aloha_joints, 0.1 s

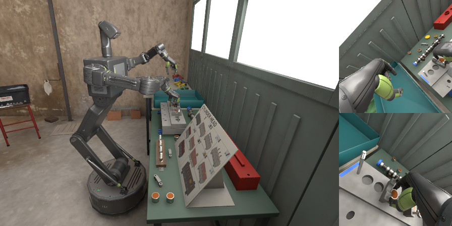R joints 83 2 -97 92 43 -77 84, 475 125 931, 4 1 -100, 97 25 4, 15, tips 16 25 124, 16 65 125, 6 45 63, -10 43 56, -22 42 50. L joints 103 81 -74 125 82 -85 44, 410 329 1140, 1 0 -100, -100 -1 -1, 25, tips 15 -19 124, 15 -75 125, 6 -44 74, -10 -40 66, -21 -39 60. Torso joints 443. Base. Camera 620 -1093 1403, -14 91 -40, 99 16 3
[1.793, 1.414, -1.299, 2.183, 1.423, -1.479, 0.772, 0.26, 0.015, -0.019, 0.124, 0.015, -0.075, 0.125, 0.006, -0.044, 0.074, -0.010, -0.040, 0.066, -0.021, -0.039, 0.060, 1.442, 0.035, -1.685, 1.611, 0.751, -1.339, 1.465, 0.16, 0.016, 0.025, 0.124, 0.016, 0.065, 0.125, 0.006, 0.045, 0.063, -0.010, 0.043, 0.056, -0.022, 0.042, 0.050, 0.443, 0.000, 0.000, 0.000]

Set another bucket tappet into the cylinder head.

[1.793, 1.414, -1.299, 2.183, 1.423, -1.479, 0.773, 0.26, 0.015, -0.018, 0.124, 0.015, -0.074, 0.125, 0.006, -0.044, 0.074, -0.010, -0.040, 0.065, -0.021, -0.039, 0.060, 1.442, 0.036, -1.686, 1.613, 0.750, -1.339, 1.466, 0.17, 0.016, 0.023, 0.124, 0.016, 0.067, 0.125, 0.006, 0.045, 0.063, -0.010, 0.043, 0.056, -0.022, 0.042, 0.050, 0.443, 0.000, 0.000, 0.000]
